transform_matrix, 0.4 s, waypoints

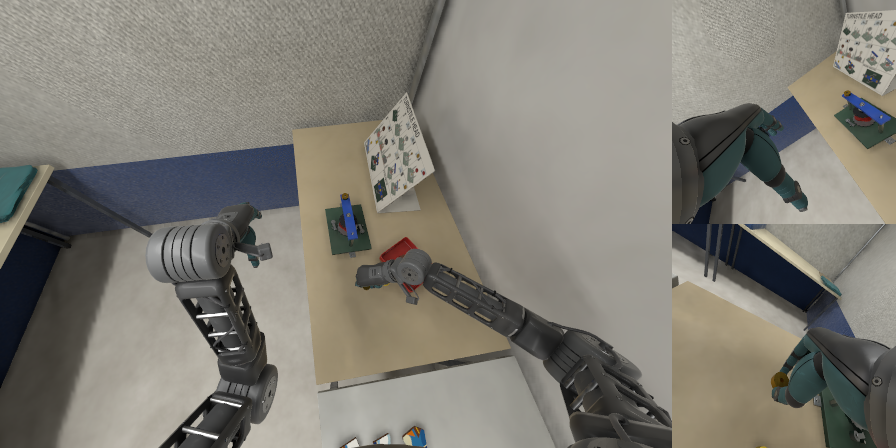R 366 -133 77, -1 0 -100, 22 98 0, 11, tips 15 27 124, 15 61 125, 6 44 64, -10 42 56. L 451 140 380, 0 0 -100, -100 0 0, 96, tips 15 12 123, 21 -106 124, 4 -106 125, -13 -107 122. Base. Head -9 63. Camera 223 -9 846, 45 -7 -89, -15 -99 0
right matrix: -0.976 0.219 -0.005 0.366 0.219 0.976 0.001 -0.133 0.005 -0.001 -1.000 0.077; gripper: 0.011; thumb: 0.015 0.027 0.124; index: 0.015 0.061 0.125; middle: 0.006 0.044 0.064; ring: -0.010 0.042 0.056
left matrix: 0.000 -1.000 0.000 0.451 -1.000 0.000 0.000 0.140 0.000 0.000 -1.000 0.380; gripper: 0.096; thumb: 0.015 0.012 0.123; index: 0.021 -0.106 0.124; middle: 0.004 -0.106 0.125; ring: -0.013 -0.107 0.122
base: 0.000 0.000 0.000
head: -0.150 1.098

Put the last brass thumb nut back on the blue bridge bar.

right matrix: -0.860 0.510 0.000 0.399 0.510 0.860 -0.001 -0.132 0.000 -0.001 -1.000 0.099; gripper: 0.000; thumb: 0.017 0.045 0.119; index: 0.018 0.044 0.119; middle: 0.006 0.045 0.063
head: -0.150 1.097
